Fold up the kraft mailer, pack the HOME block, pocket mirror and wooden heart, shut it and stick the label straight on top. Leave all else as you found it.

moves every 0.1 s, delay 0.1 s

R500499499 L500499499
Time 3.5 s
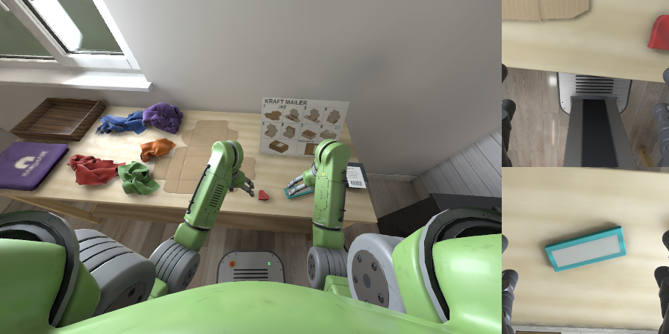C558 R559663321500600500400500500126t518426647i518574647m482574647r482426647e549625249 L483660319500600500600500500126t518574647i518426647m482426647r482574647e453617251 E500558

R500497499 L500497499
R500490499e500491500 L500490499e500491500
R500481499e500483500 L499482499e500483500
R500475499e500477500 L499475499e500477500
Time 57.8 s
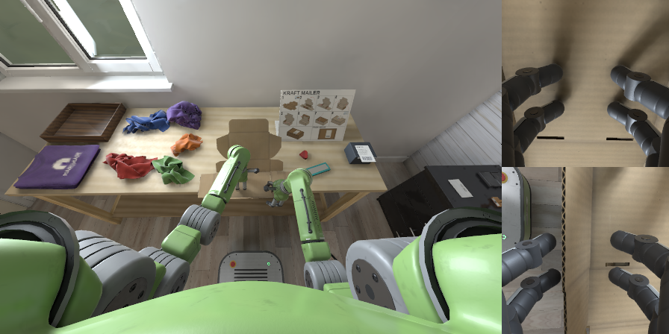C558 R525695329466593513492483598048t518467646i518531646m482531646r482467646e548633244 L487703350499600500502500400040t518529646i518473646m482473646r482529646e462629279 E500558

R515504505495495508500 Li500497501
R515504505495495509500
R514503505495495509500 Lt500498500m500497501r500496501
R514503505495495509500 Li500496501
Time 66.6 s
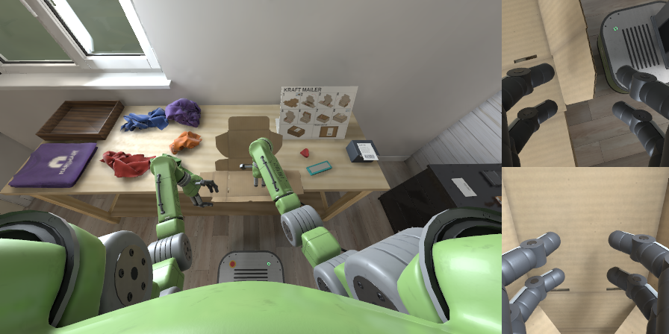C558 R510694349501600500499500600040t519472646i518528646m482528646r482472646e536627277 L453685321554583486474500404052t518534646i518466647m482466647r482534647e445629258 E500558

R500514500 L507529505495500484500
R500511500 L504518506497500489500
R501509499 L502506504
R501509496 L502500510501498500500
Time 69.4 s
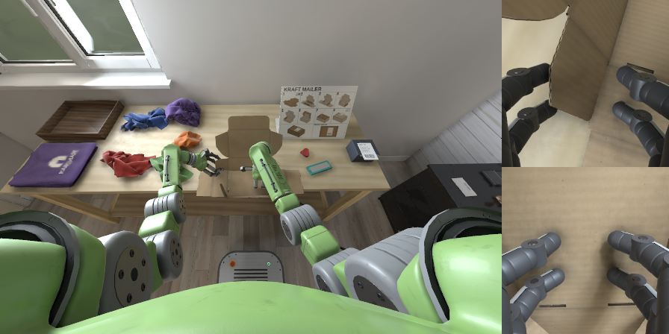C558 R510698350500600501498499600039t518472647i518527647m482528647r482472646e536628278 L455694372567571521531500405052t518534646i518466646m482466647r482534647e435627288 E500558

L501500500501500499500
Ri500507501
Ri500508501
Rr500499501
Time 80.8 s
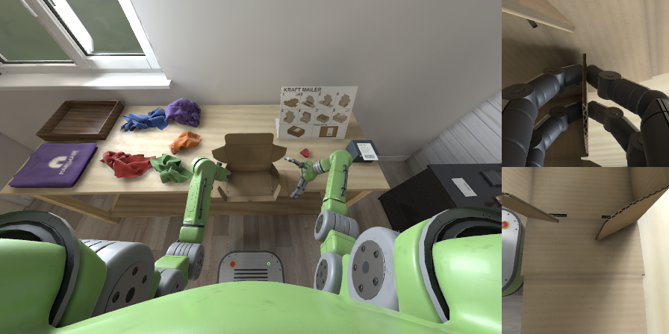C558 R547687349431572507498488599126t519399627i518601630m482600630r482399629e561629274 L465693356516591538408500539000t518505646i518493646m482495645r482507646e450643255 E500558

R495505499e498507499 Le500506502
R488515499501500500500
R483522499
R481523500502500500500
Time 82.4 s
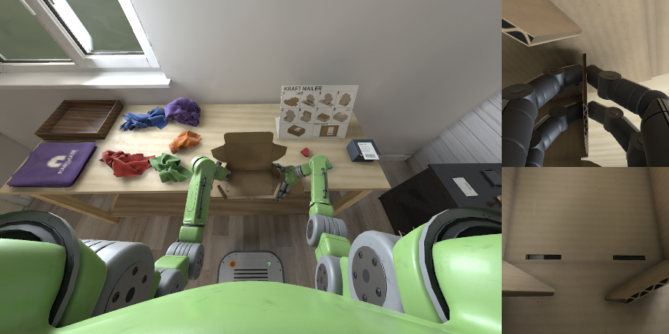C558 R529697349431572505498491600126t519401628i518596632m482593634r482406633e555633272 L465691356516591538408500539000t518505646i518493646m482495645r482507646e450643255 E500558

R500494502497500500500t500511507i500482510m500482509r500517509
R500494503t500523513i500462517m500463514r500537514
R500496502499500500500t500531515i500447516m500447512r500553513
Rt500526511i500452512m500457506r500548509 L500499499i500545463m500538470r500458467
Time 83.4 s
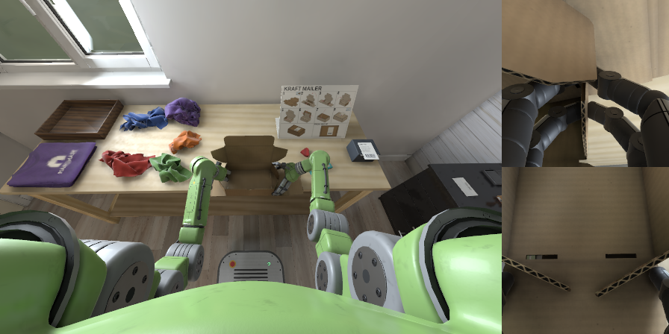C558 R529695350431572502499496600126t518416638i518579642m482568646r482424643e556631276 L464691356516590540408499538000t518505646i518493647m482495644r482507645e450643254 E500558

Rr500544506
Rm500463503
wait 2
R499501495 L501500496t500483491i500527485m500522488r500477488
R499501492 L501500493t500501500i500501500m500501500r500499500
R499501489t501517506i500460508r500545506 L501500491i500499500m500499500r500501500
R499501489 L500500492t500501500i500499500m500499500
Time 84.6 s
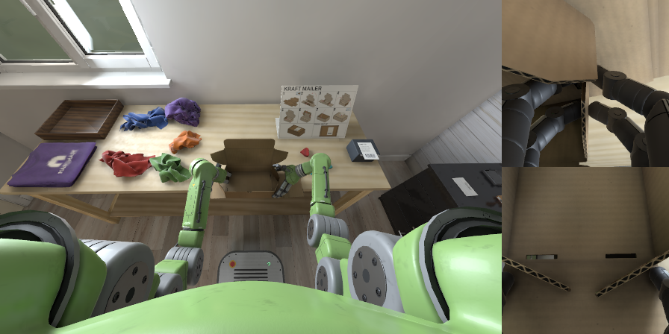C558 R529694347431572503499495600126t518416638i518578642m482568646r482424643e555632272 L465691353516591539408500539003t518510646i518490647m482492644r482511645e450643252 E500558

R499502498500499500500 L500500499t500507500i500493500m500491502r500509501
Rt501516505m499462502r499547506 Lt500509500i500490500m500489501r500511501
Lt500511501i500488500m500488501r500511501
Lr500507500
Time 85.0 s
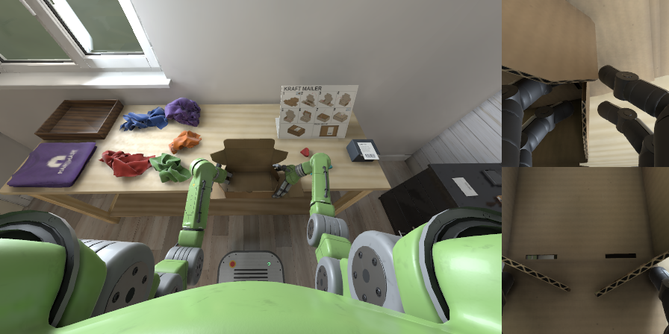C558 R529695347431572503499496600126t518415638i518578642m482568646r482424643e555632272 L465691353516591538408500539024t518520646i518480646m482480646r482522646e450643252 E500558

Ri499463507m499461502r499548506
Lt500502500
hold
L500499500499499500500
L499499500494495501500
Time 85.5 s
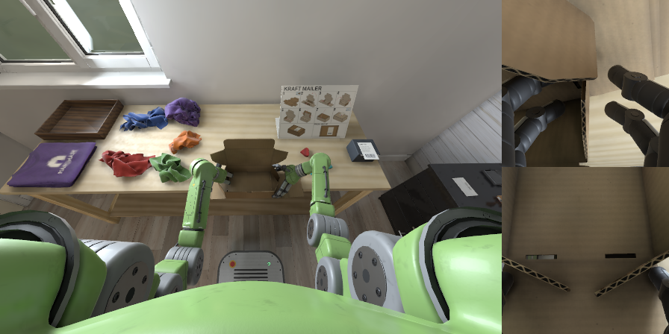C558 R529695347431572502499495600126t518415638i518578642m482568646r482424643e555632272 L465691353516591538408500539037t518527647i518473647m482474647r482527646e450643252 E500558

Rt501515505i499464508m499461503r499549506 L499499500489490502500
L499498501486487503500
L499498501485486503500
L499498501485487503500
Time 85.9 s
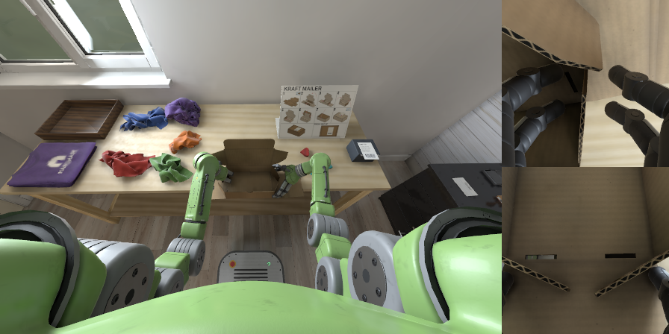C558 R529694347431572502499495600126t518415637i518578642m482568646r482424643e555632272 L464691353509596527404502527037t518527647i518473647m482474647r482527646e451641260 E500558

Rt501514505i499464507m499461502r499550506 L499499500485487503500
L499499500486487502500
L499498500487487502500
Ri499465507m499461502r499551505 L499500493491492502500
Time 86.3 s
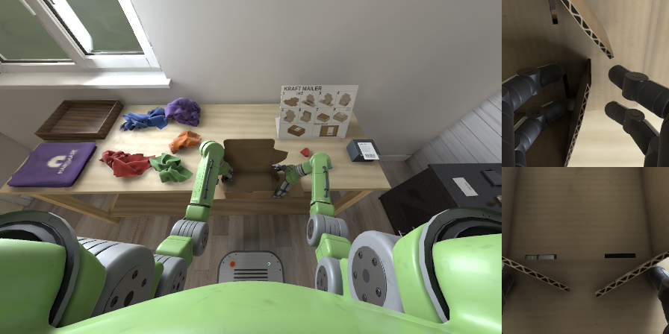C558 R529694347431572502499495600126t518415637i518578642m482568646r482423643e555632272 L464691353502600508400501507037t518527647i518473647m482474647r482527646e453637272 E500558

L500501487
L500503482
Ri499466507m499460502r499552505 L500502484
Rt502513504i499466507m499460502r499552505 L500501490
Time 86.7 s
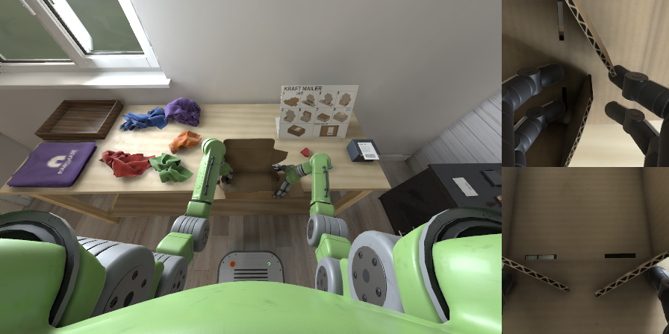C558 R529695347431572502499496600126t518415637i518578642m482568646r482423643e555632272 L463692348500600500400500500037t518527647i518473647m482474647r482527646e453636272 E500558

Ri499466507m499460502r499552505 L500500496
Ri499466507m499460502r499552505
Ri499466507m499460502r499553505 Lt500497500i500503500m500504500r500498500
Ri499467507m499460502r499553505 Lt500495500i500505500m500506500r500496500
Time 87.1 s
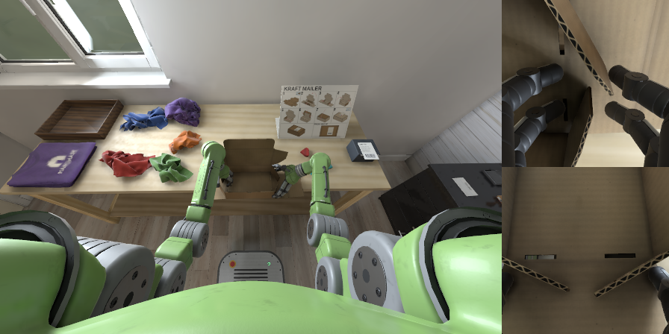C558 R529694347431572502498495600126t519415637i518577642m482567646r482423643e555632272 L464692346500600500400500500037t518527647i518473647m482474647r482527646e453637270 E500558

Ri499467507m499460502r499553505 Lt500495500i500505500
Ri499467507m499460502r499553505 Lt500495500i500505500m500506500r500496501
Ri499467507m499460502r499553505 Lt500495500i500505500m500506500r500496501
Ri499467507m499460502r499554505 Lt500495500i500505500m500506500r500495500
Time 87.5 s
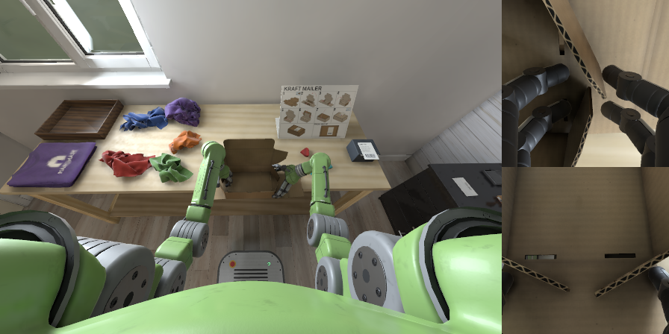C558 R529694347431572502498495600126t519415637i518578642m482567646r482423643e555632272 L464692346500600500400500500026t518521647i518479647m482480647r482523647e453637270 E500558

Rt501512504i499467507m499459502r499554505 Lt500495500i500505500m500506500r500494500
Ri499468507m499459502r499554505 Lt500494500i500505500m500506500r500494500
Ri499468507m499459502r499554505 Lt500494500i500505500m500506500r500494500
Ri499468507m499459502r499554505 Lt500494500i500505500m500506500r500494500
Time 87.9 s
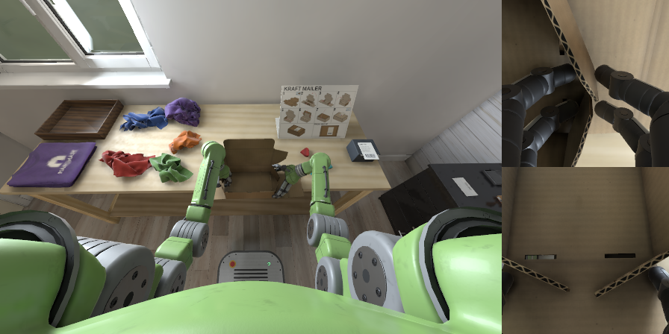C558 R529694347431572502498495600126t519415637i518578642m482567646r482423643e555632272 L463692346500600500400500500013t518514647i518485647m482487647r482516647e453637270 E500558

Ri499468507m499459502r499555505 Lt500494500i500505500m500506500r500494500
Ri499468507m499459502r499555505 Lt500494500i500505500m500506500r500494500
Ri499469507m499459502r499555505 Lt500494500i500505500m500501499r500494500
Ri499469507m499459502r499555505 Lt500499500i500505500r500494500
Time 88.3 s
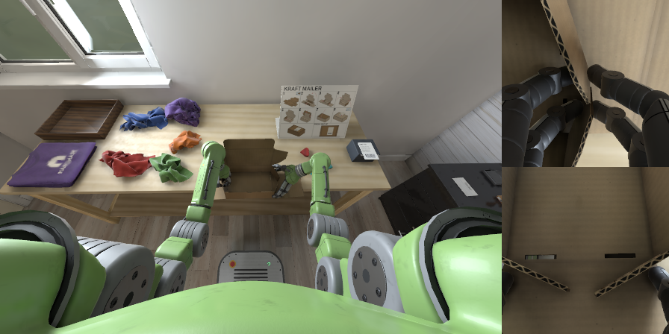C558 R529695347431572502498495600126t519415637i518578642m482567646r482423643e555632272 L464692346500600500400500500002t518508647i518490647m482492648r482510647e453637270 E500558

Ri499469507m499459502r499555505 Lt500492496i500510495m500513494r500490495
Rt501511504i499469507m499459502r499556505 Lt500480488i500527484m500532482r500473484
Ri499469507m499459502r499556505 Lt500475484i500534477m500538476r500467477
Ri499470507m499459502r499556505 Lt500476485m500536477
Rt500522508i500458507m500463502r500543506 Lt500475485i500534477m500537476r500466477
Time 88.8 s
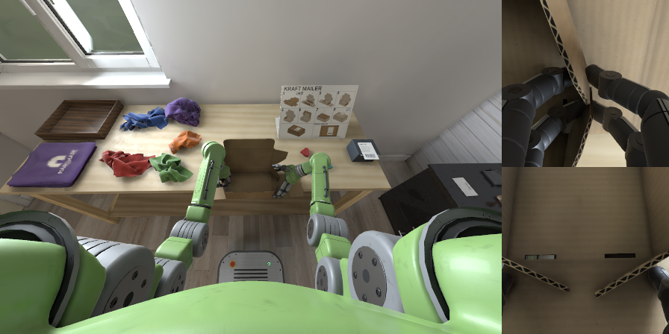C558 R529694347431572502498495600126t519415636i518578642m482567646r482423643e555632272 L464692346500600500400500500000t518505646i518492646m482494646r482507646e453637270 E500558

Lt500473482i500538472m500540471r500463472
Lt500470479i500541468m500543466r500459468
Rt500522508m500462502r500544506 Lt500469478i500542466m500544464r500458466
L500500500
hold
L501499499
hold
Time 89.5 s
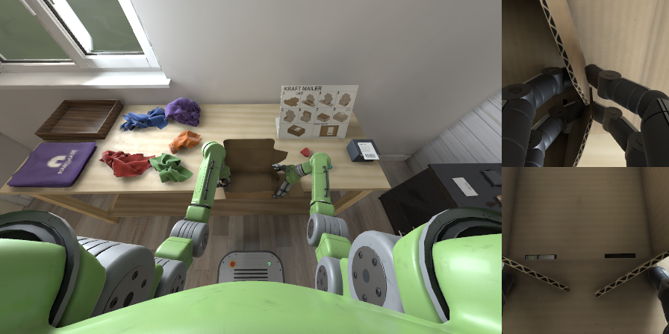C558 R529694347431572502498496600126t518415637i518577642m482567646r482423643e555632272 L464692346500600500400500500000t519505646i518492646m482494646r482507646e453637270 E500558

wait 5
L501500500
Rt500516506i500469507m500472503r500533507
Rt500505502i500490504m500490502r500511504
Rt500499500i500501500m500501500r500499500 L501499499
Rt500499499i500501500m500502500r500498500 L501499499
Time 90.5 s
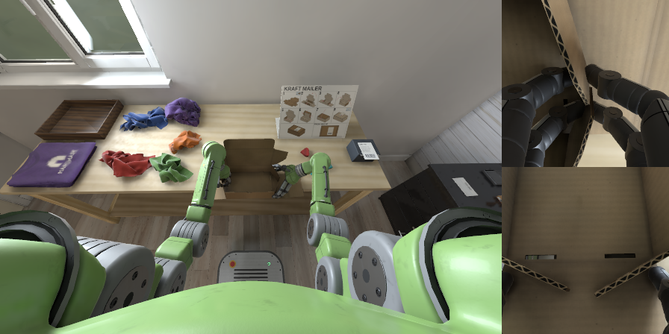C558 R529695347431572502498496600126t518414637i518578642m482568646r482423643e555632272 L464693346500600500400500500000t519505646i518492646m482494646r482507646e453637270 E500558

Rt500499499i500501501m500502500r500498500 Lt499472481i500540470m500541469r500460469
Rt500499498i500500501m500503500r500497500 Lt499478486i501533478m501535477r501467477
Rt500494495i500503500m500508499r500493498 Lt499478487i501532479m501533478r501468478
Rt500488491i500511493m500521490r500484490
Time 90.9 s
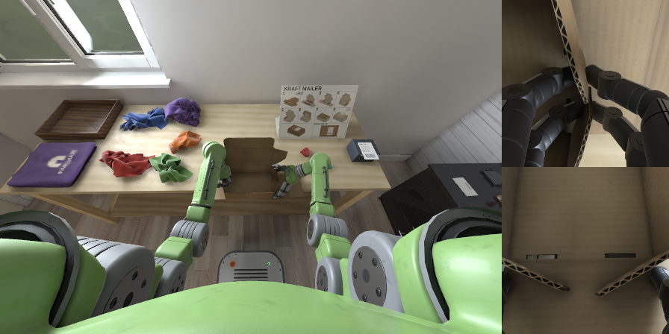C558 R529695347431572502498495600126t518411635i518583641m482570646r482421643e555632272 L464692346500600500400500500000t518505646i518492646m482494646r482507646e453637270 E500558

Rt500488492i500517488m500531481r500477484
Rt500493496i500511491m500521486r500480484
Rt500497498i500505496m500509493r500494495
R500499499i500499500m500499500r500501500
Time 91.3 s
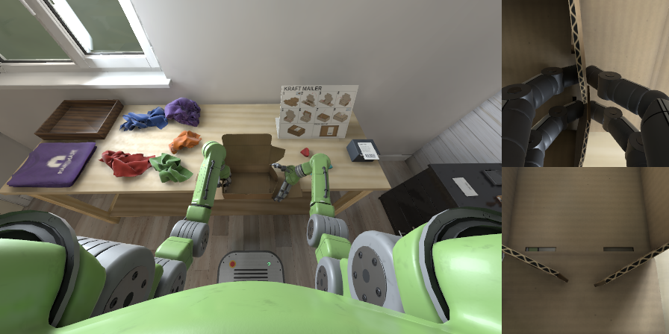C558 R529695347431572502498495600126t518400627i518595633m482596632r482404632e555632272 L464692346500600500400500500000t518505646i518492646m482494646r482507646e453637270 E500558

hold
Rt500501501
Rt500502501r500499499
Rt500503503i500502499
Rt500504504
Rr500498499
Ri500499501m500499500r500499500
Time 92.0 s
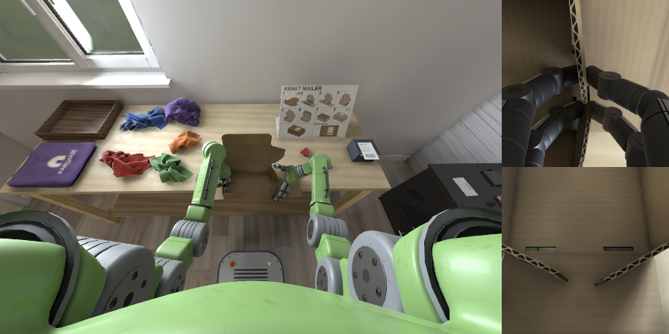C558 R529695347431572502498495600126t518404631i518595633m482594634r482407634e555632272 L464692346500600500400500500000t518505646i518492646m482494646r482507646e453637270 E500558

R503500498500501500500t500502501i500497502m500497502r500503502 L502499499
R505501496t500505503i500492505m500493505r500509505 L505499499
R504500497499501500500t500502501i500499500m500501499r500501500
R501500498
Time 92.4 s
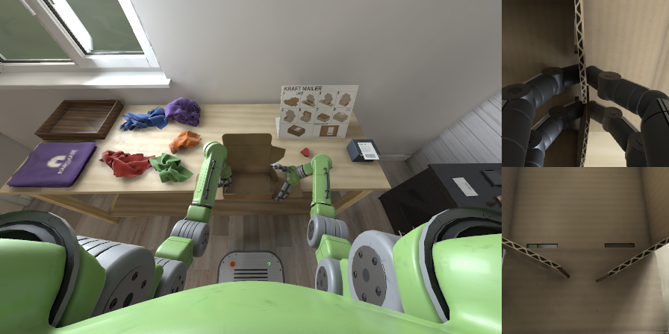C558 R530695346431572503499495600126t518407633i518591636m482590636r482411636e555632271 L465692346500600500400500500000t517505646i518492646m482494646r482507646e454637270 E500558

hold
Ri500502499m500502499
R501498499t500501501i500498501m500498501r500502501 L500500499
R510496499t500500501i500496503m500496503r500504503 L502500499
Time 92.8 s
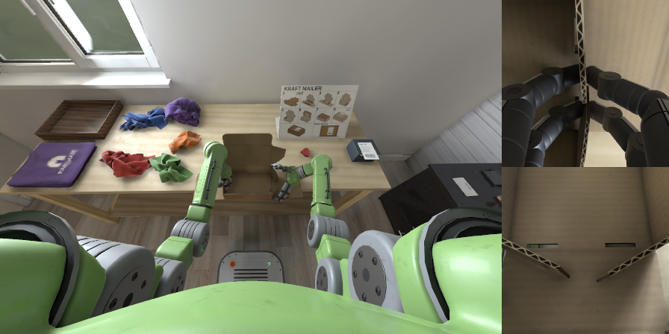C558 R530696346431572503500496600126t518407633i518593634m482593634r482408634e555632271 L465692346500600500400500500000t517505646i518492646m482494646r482507646e454637270 E500558

R518494499t500506504i500486507m500486507r500514507 L505500499
R515494499t500503502i500496503m500496503r500504503 L506500499t501479487i500533478m500533479
R508495500500500499500t500508506i500494505m500494505r500506505 L506500499
R504497500499500498500t500509507i500493505m500494505r500506505 L505501499t501476485i500536474m500537475r500464473
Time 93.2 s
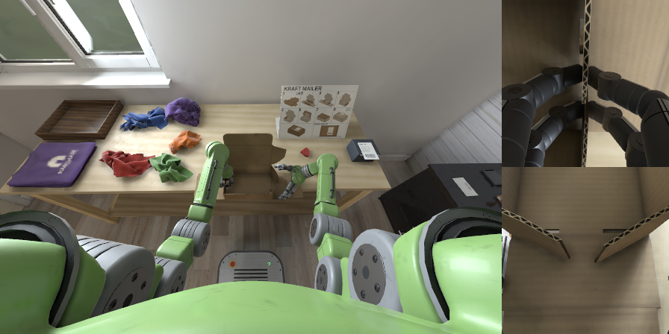C558 R536694346431572503500496600126t518411636i518585639m482585639r482416639e557631272 L467692346500600500400500500000t517505646i518493646m482494646r482507646e454637270 E500558

R503497499499500498500t500509507i500490507m500491507r500509507 L504502499t501473482i500539470m500540470r500460469
R502497499499500498500t500510506i500496503m500496503r500504503 L503503499t501470480i500542466m500543466r500458465
R502498499499500498500t500503502i500496503m500495503r500505503 L503504499
R502498500499500498500t500502501
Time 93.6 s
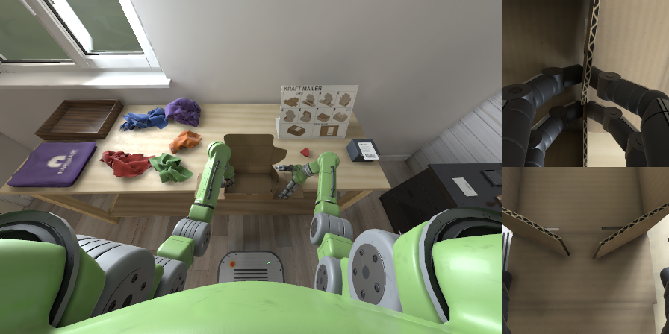C558 R538693346433574502500498600126t518423645i518578645m482578645r482422645e557630273 L469693346500600500400500499000t517505646i518493645m482494646r482506646e455637270 E500558

R503497500499500498500t500501501
R503497500t500505502i500488504m500488504r500511504
R502498500499500498500t500515504i500473506m500473506r500527506
R501498500t500504501i500495500m500496500r500504500
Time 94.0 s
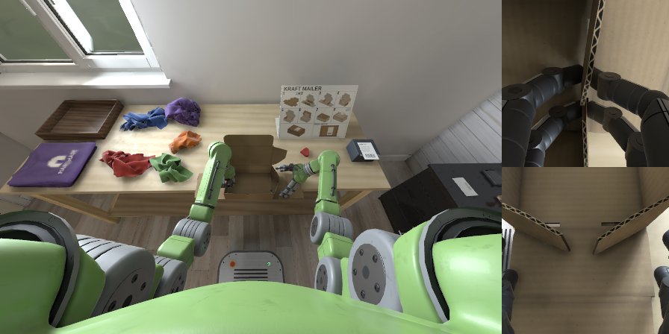C558 R539692346435576501500499600126t518426646i518570648m482570648r482430648e557630273 L469693346500600500400500499000t517505646i518493645m482494646r482506646e455637271 E500558

R501498499499500499500t500505499i500498497m500499497r500502497
R499499499t500506498i500501496m500501496r500499496
R497499499t500509499i500501498m500500498r500500498
R495499500t500504500i500497499m500497499r500503499
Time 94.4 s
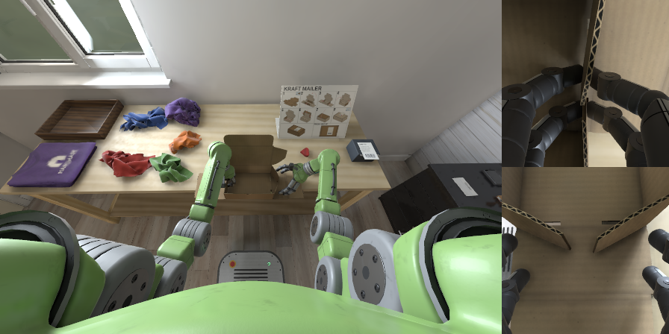C558 R539691346436577500500500600108t518437647i518561647m482561647r482439647e557629274 L469693346500600500400500499000t517505646i518493645m482494646r482506646e455637271 E500558

R494499500t500505500i500495500m500495500r500505500
R489500499t500509500i500490500m500490500r500510500
R483500499t500507501i500489501m500489501r500510501
R479500499t500498500i500499500m500499500r500501500
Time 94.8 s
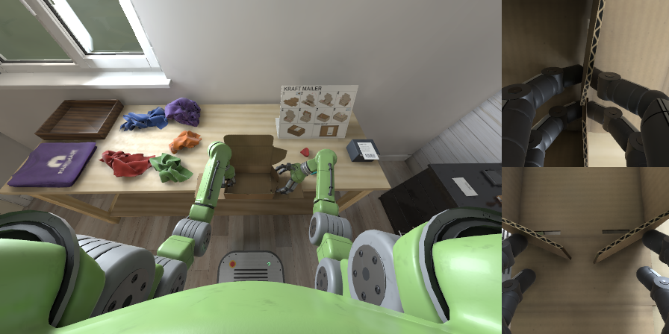C558 R535692346436577500500500600094t518445647i518555647m482554647r482446647e556630273 L469693346500600500400500499000t517505646i518493645m482494646r482506646e455637271 E500558

R478499500t500498500i500497500m500498500r500502500
R478499499500500498500t500507500i500488500m500489500r500511500
R477499499500500497500t501512500i500484500m500484500r500516500
R477499499501500495500t501508500i500493500m500492500r500508500
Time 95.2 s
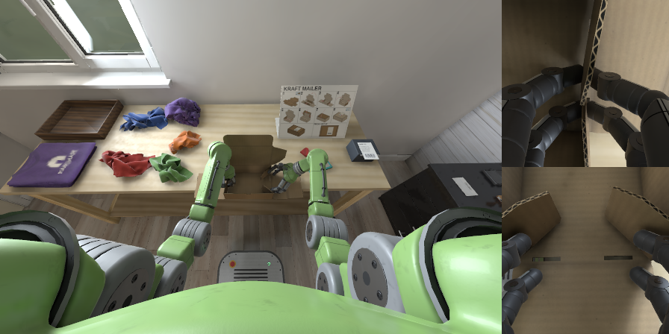C558 R527691346437578500500500600080t518449647i518545647m482546647r482453647e553630271 L469693346500600500400500499000t517505646i518493645m482494646r482506646e454637271 E500558

R479498500501500493500t500499500i500503500m500502500r500498500
R487498500t500494500i500509500m500508500r500492500
R496499500t500494500i500510500m500509500r500492500
R506501499499500502500t500495500i500509500m500507500r500493500
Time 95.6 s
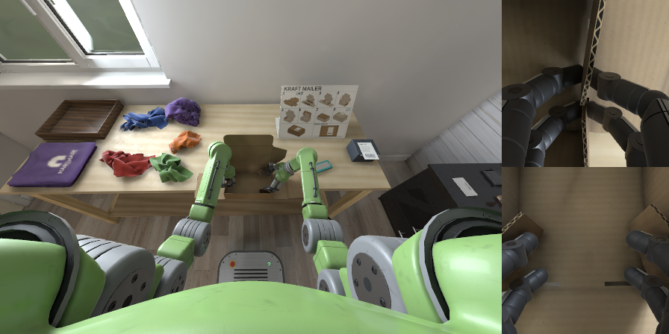C558 R520691346443582501500499600076t518452647i518544647m482546647r482454647e550630270 L469693346500600500400500499000t517505646i518493645m482494646r482506646e455637271 E500558

R513501499500500505500t500496500i500507500m500505500r500495500 Lt503471480i499542466m499543467r499458465
R517501500500500506500t500496500i500506500m500504500r500496500
R517500500500500506500r500497500
R514500500i500504500m500502500
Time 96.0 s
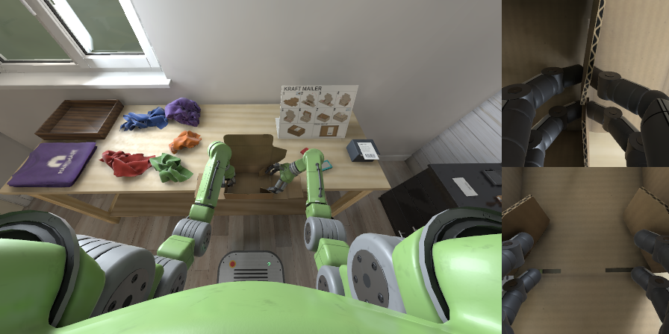C558 R525691346438578500500500600086t518448647i518550647m482552647r482448647e552630270 L469693346500600500400500499000t518505646i518493645m482494646r482506646e455637271 E500558

R511500499m500502500r500498500
R509500500
R509500500t500498499i500503499
R509500499
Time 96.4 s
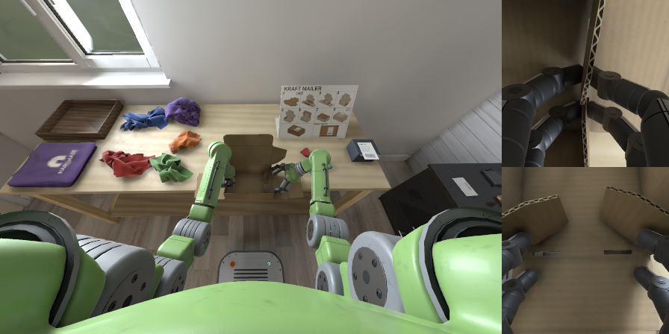C558 R530691346436577500500500600089t518447647i518552647m482554647r482446647e554630272 L469693346500600500400500499000t518505646i518493645m482494646r482506646e455637271 E500558

R509499499
R509499499t500499500
R511500500
R518500500t500499500i500502500m500502499r500498499
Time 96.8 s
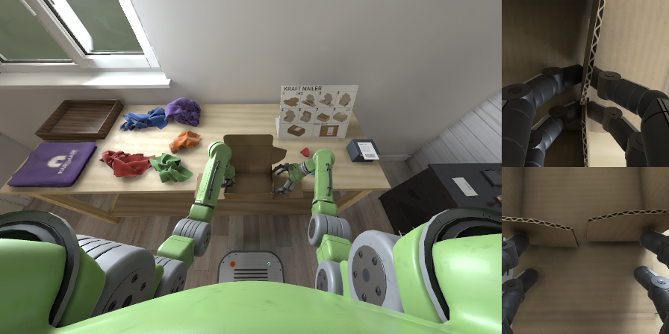C558 R535691346436577500500500600093t518445646i518554647m482554647r482446647e555630272 L469693346500600500400500499000t518505646i518493645m482494646r482506646e455637271 E500558

R524499500
R517499499
R506500499r500499500
hold
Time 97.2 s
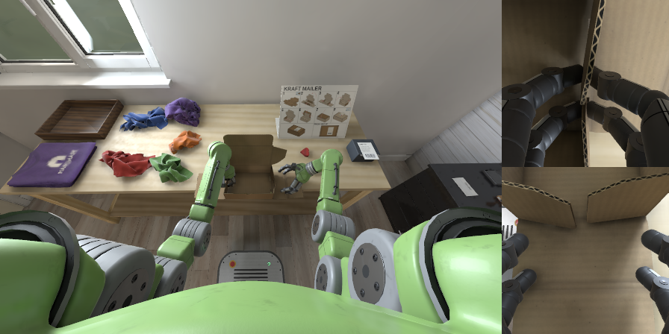C558 R542691346436577500500500600095t518445646i518556647m482556646r482445647e558629274 L469693346500600500400500499000t518505646i518493645m482494646r482506646e455637271 E500558

hold
R507497494510491500500t500504500i500497500m500497500r500503500 Li499542465m499543467r499458464
R515494488519483500500t500509500i500492500m500491500r500509500 Li499542465m499543467r499458464
R519493485523480500500t500512500i500488500m500487500r500512500 Li499542466m499543467r499458465
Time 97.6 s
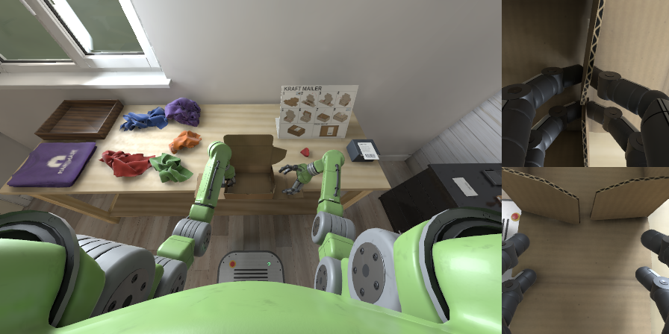C558 R544691344436577502491490599092t518447646i518554647m482554646r482446647e558629273 L469693346500600500400500499000t518505646i518493645m482494646r482506646e455637270 E500558

R518494485523479500500i500488500m500487500r500512500 Li499542466m499543467r499458465
R517495485523479500500t500505500i500488500m500488500r500512500e501510485 Li499542466m499543467r499458465e500500500
R517494485523479500500t500503500i500488500m500488500r500512500 Li499542466m499543467r499458465
R518494485523479500500t500504500i500488500m500488500r500512500 Li499542466m499543467r499458465
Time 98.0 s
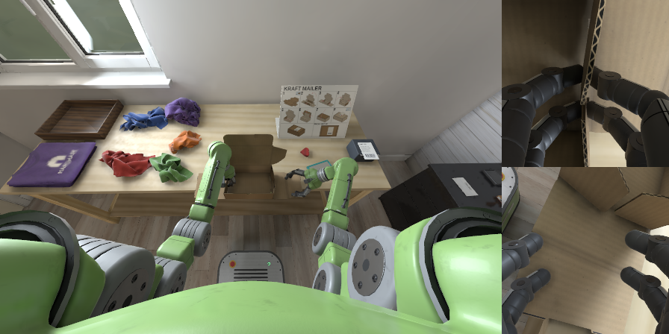C558 R552688338435575509463458583067t518457646i518540647m482539646r482460647e559632265 L469692346500600500400500499000t518505646i518493645m482494646r482506646e455636271 E500558

R518494486524479500500t500507500i500488500m500489500r500512500 Li499542466m499543467r499458465
R518495485523479500500t500512500i500495500m500495500r500505500 Li499542465m499543467r499458464
R518495485523479500500t500512500i500495500m500496500r500505500 Li499542465m499543467r499458464
R518494486523479500500t500503500i500494499m500494499r500506499 Li499542465m499543467r499458464
